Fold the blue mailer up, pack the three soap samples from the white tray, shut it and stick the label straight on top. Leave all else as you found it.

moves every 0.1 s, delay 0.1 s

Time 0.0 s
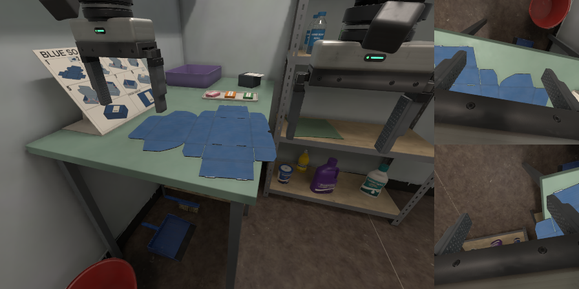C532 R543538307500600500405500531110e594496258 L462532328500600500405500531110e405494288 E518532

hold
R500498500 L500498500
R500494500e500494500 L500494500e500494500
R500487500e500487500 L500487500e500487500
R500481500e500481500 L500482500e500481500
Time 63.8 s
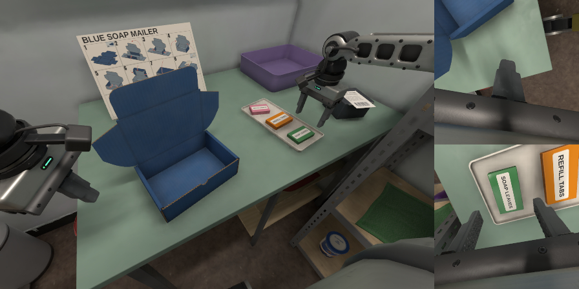C546 R576595367500600500448500585075e603525302 L444578288514598511490512401000e383504238 E480546

hold
hold
hold
R500517500500500500497
R499533500500500500496
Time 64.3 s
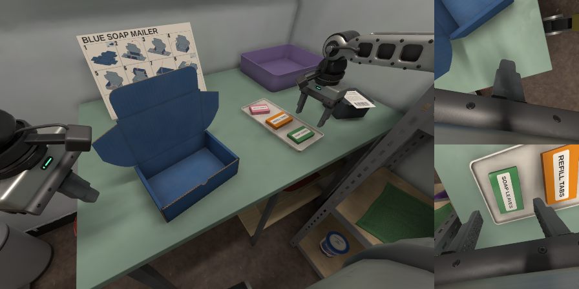C546 R576595367500600501448500585075e603526302 L444578288514598511490512401000e383504238 E480546

R500536500
R500529501
R500523500
R500519500
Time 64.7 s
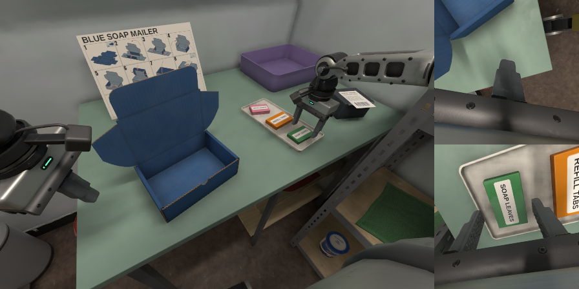C546 R576609367501600500448500585071e601530305 L444578288514598511490512401000e383504238 E480546

R500512500
hold
hold
R500499500500500500470
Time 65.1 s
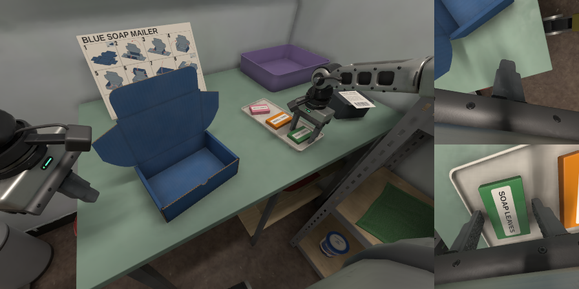C546 R575614367500600500448500585071e600531305 L444578288514598511490512401000e383504238 E480546

hold
hold
hold
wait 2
R499481500
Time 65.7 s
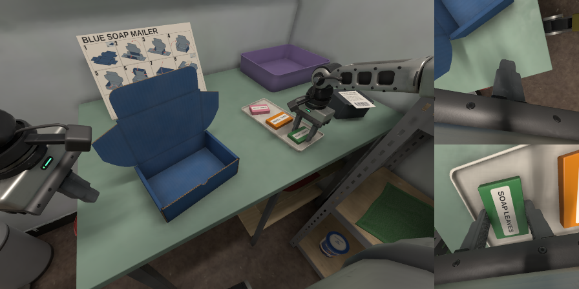C546 R576614367500600500448500585050e600531305 L444578288514598511490512401000e383504238 E480546

R497463499500498500500
R487456496500488500500 L500500499
R475460492499478500500
R466468489499471500500
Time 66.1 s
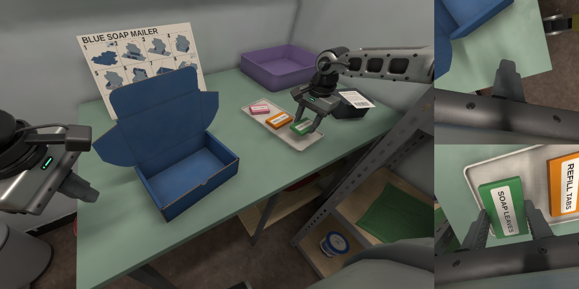C546 R572599366500600501438500578050e602526303 L444578288514598511490512401000e383504238 E480546

R461477488500468500500e493487504
R460485487500467500500e490489507
R460491487499466500500
R460496487499466500500
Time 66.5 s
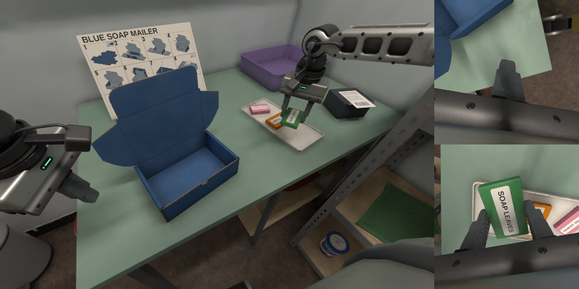C546 R555589361500600500409500541050e599522306 L444578288514598511490512401000e383504238 E480546

R459498487500466501500
R457500485500467501500
R454501483500467500500
R449501478500469500500e473492515
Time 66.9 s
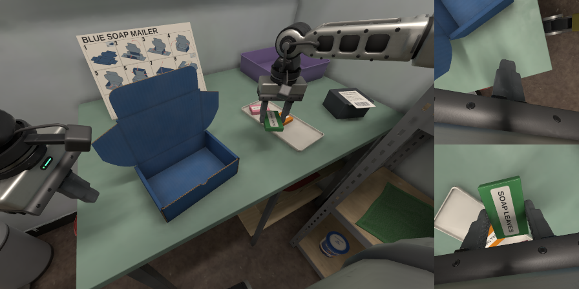C546 R537589355500600500400500491050e591521311 L444578288513598511490512401000e383504238 E480546

R445501473500472500500
R444500469500478500500
R445500466500485500500
R445500464500490501500
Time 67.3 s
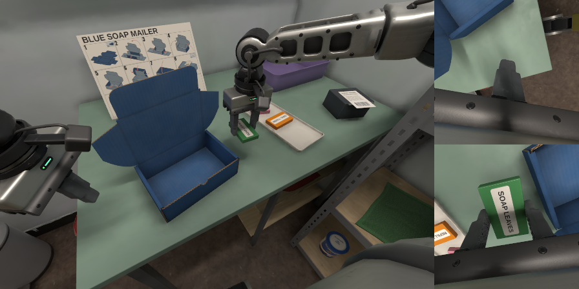C546 R510589341501600501412501452050e576518318 L444578288513598511490512401000e383504238 E480546

R446500463499492501500e458493510
R446500463499493500500
R447501464500493500500
R449506466500493501500
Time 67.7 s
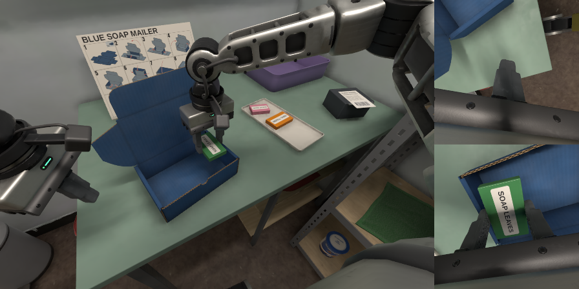C546 R486589325501600500418501442050e556516322 L444578288513598511490512401000e383504238 E480546

R454513471500494501500
R469527483500496501500
R484539496e479520501
R494541503e487519501
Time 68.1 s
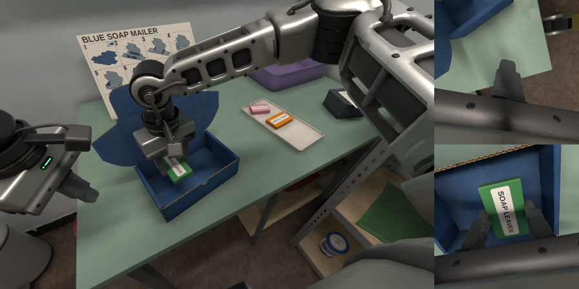C546 R472600317500600500422500438050e540522322 L444578288513598511490512401000e383504238 E480546

R498536503500500500500e492519501
R500527501e496517501
R500520501500500500511e496511500
R500510501
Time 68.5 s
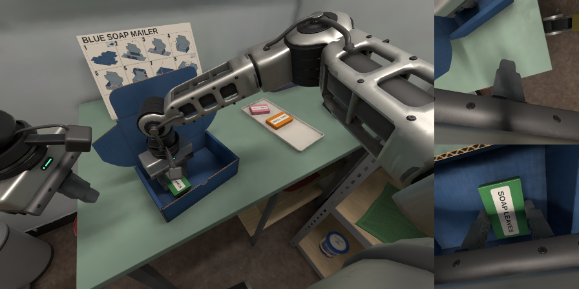C546 R472612318500600500422500438050e537529322 L444578288514598511490512401000e383504238 E480546

hold
hold
R500500500
hold
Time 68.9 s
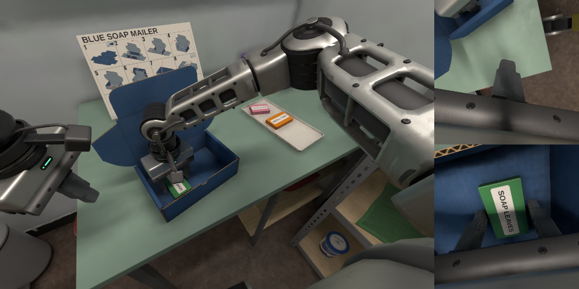C546 R472613318500600500422500437061e537529322 L444578288514598511490512401000e383504238 E480546

hold
R502473498
R505447497
R514441502500502500500
R524452510500504500500
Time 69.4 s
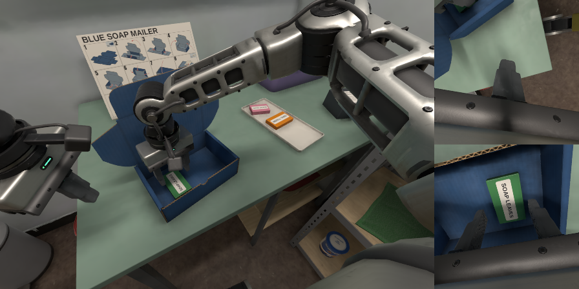C546 R476594318500600500421500439061e543520322 L444578288514598511490512401000e383504238 E480546

R538471522500506500500
R549490531500508500500
R553499536499510499500e550498495
R553500537499510499500
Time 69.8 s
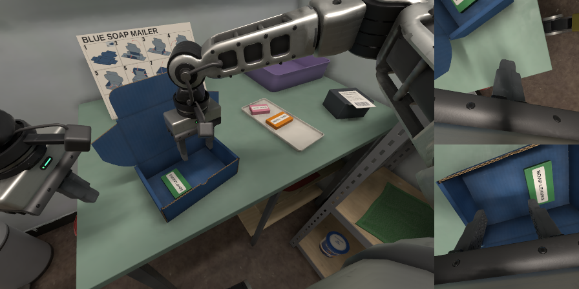C546 R494589329500600500415500448061e563516321 L444578288514598511490512401000e383504238 E480546

R553500536500509500500
R554500536500510500503
R553500538500514499500
R551500539500518499503e527503489
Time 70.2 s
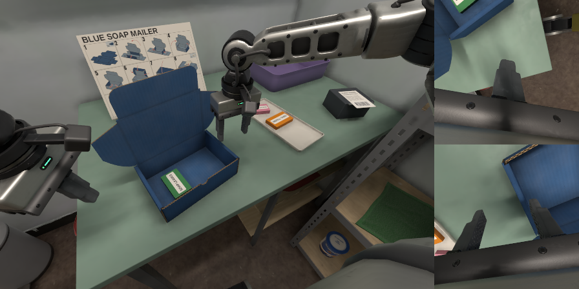C546 R517589345499600500407499463064e581519316 L444578288514598511490512401000e383504238 E480546

R548501538500524499500
R544500538501530500505
R538501535501533499500
R533500533500533499504
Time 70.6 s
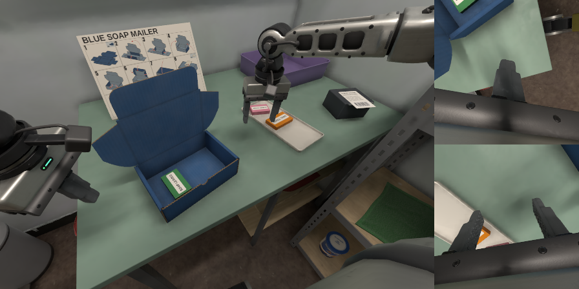C546 R536589361500600500400500504072e588521313 L444578288514598511490512401000e383504238 E480546

R530501531500533500500
R530503531501533500500
R531506532501533500500e492502505
R531508533500533500500e487504507
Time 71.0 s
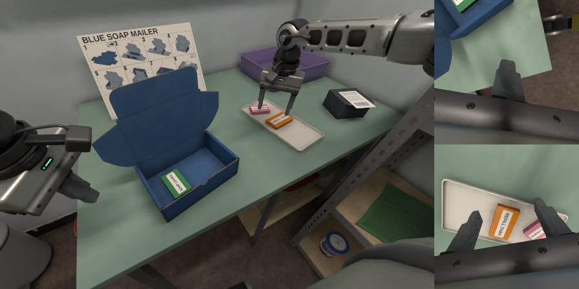C546 R550591375500600500414500552076e586522314 L444578288514598511490512401000e383504238 E480546

R531510533500533499500
R530512531500531499503
R518508519501519500500
R506503507
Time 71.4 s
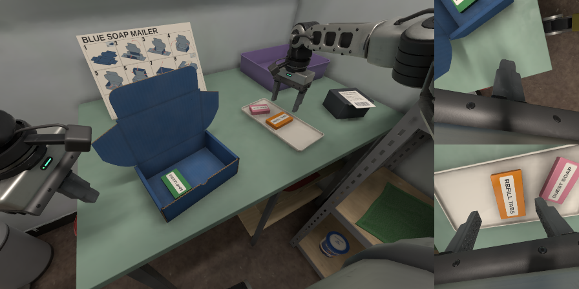C546 R561595387500600499443500582079e579527318 L444578288513598511490512401000e383504238 E480546

hold
hold
hold
hold
R500516500500500500496
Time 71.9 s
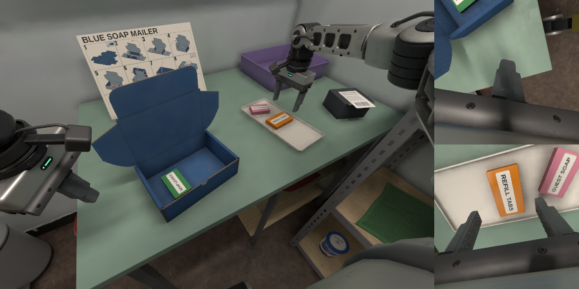C546 R561595387500600500443500582079e579527318 L444578288514598511490512401000e383504238 E480546

R499532500500500500495
R499536501
R500529501
R500524500
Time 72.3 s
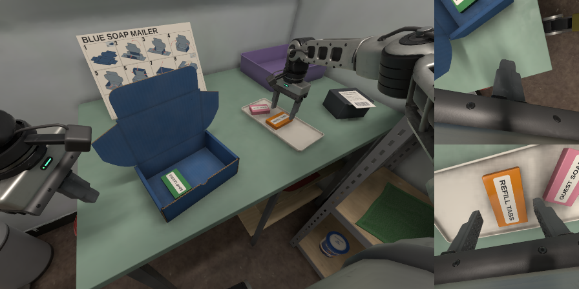C546 R561608388500600500443500582074e576534319 L444578288514598511490512401000e383504238 E480546

R500520500
R500512500
hold
hold
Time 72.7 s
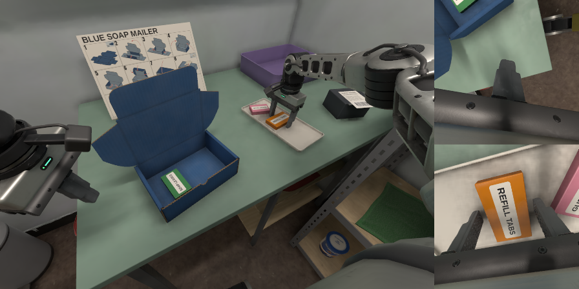C546 R561614387500600500443500582074e575537320 L444578288514598511490512401000e383504238 E480546

R500499500500501500470
hold
R500500500500500500500
hold
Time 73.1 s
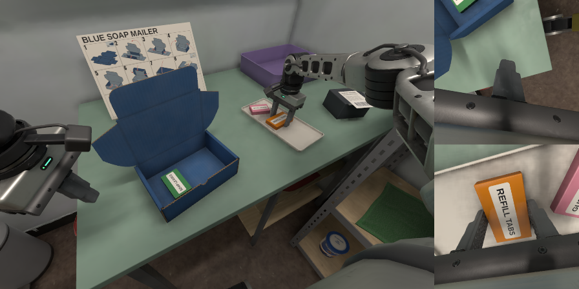C546 R561613387500600500443500582055e575537320 L444578288514598511490512401000e383504238 E480546

hold
hold
R500481500500499500500
R498462498500497500500
R490454489500488500500
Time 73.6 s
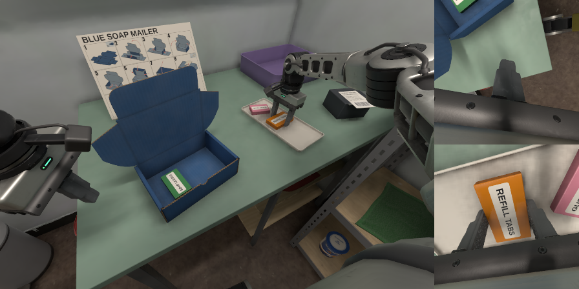C546 R561608387500600500442500582055e578533319 L444578288514598511490512401000e383504238 E480546

R480458479500478500500
R474467473499470500500
R471477470499466500500e513482491
R470486469499465500500
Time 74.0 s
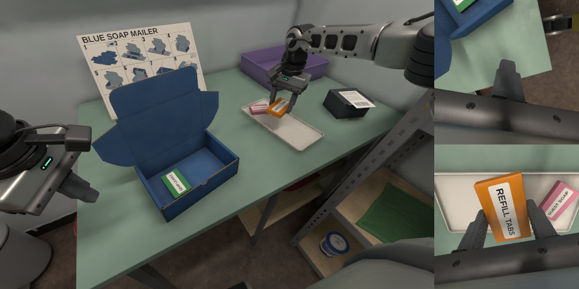C546 R551591377500600501414500551055e586523315 L444578288514598511490512401000e383504238 E480546

R469492468499465500500
R469496468499465500500
R469499468500465500500
R465500466500466501500
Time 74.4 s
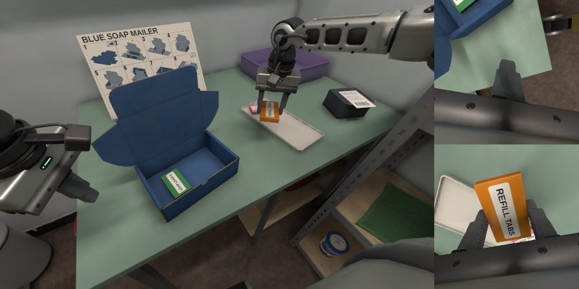C546 R537589363500600500400500501055e588520313 L444578288514598511490512401000e383504238 E480546

R460500464499466500500e491495504
R453501462499469500500e482493508
R448501461500474500500e476493510
R445501461500480500500e468494512
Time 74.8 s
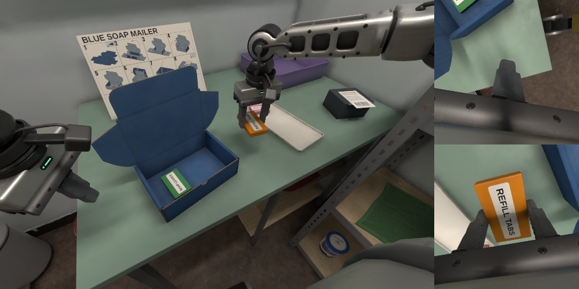C546 R520589349500600500408500460055e581518316 L444578288514598511490512401000e383504238 E480546

R444501463499485500500e461495513
R445504466499488501500e457498512
R450511471500490501500
R465526483500494500500
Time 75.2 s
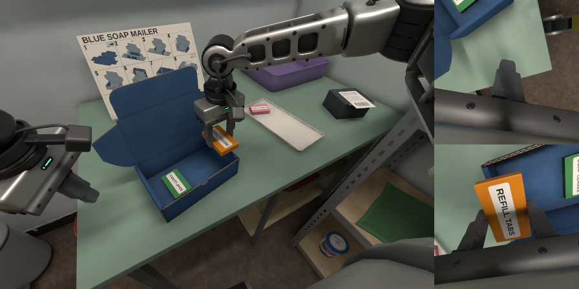C546 R494592332500600500421500439055e563518321 L444578288513598511490512401000e383504238 E480546

R482539495
R493543502
R497538503500500501500
R499528502
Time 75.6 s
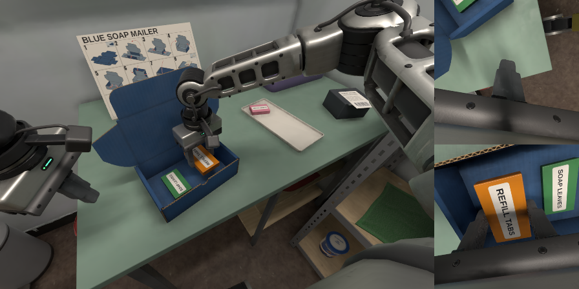C546 R489606331501600500422500438055e555527323 L444578288513598511490512401000e383504238 E480546

R501520501501500500510
R501510501
R500503501500500500500
R500500500
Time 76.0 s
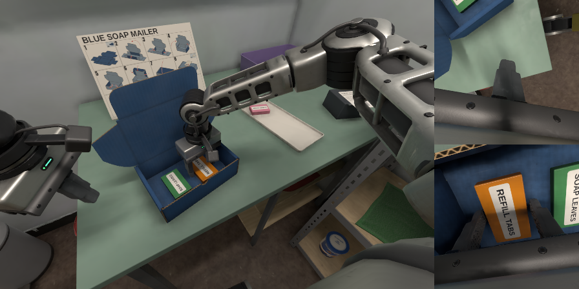C546 R489614332500600500422501438065e554530324 L444578288514598511490512401000e383504238 E480546

hold
hold
hold
R502473498e507481498
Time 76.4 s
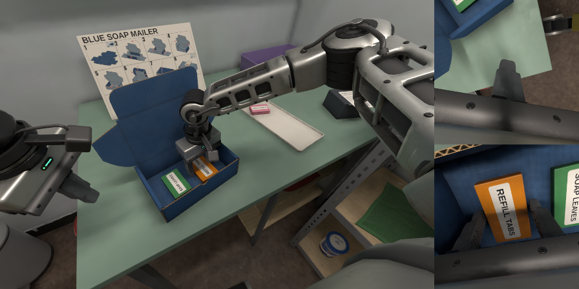C546 R489614331500600500422500438065e554530324 L444578288514598511490512401000e383504238 E480546

R505447497
R514440502501501501500
R525451510501502501500
R539472522502503501500
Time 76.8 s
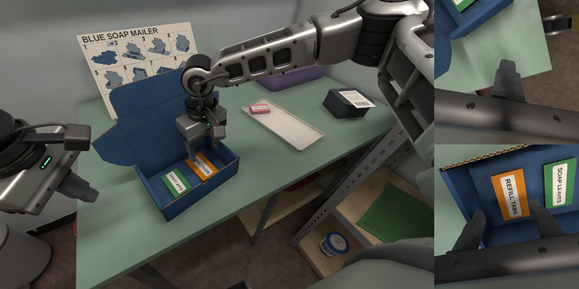C546 R497589334499600502421500439065e564517321 L444577288514598511490512401000e383504238 E480546

R549490531503504501500
R554499536503505501500e544501486
R553500539504506501509
R548500543506508502500
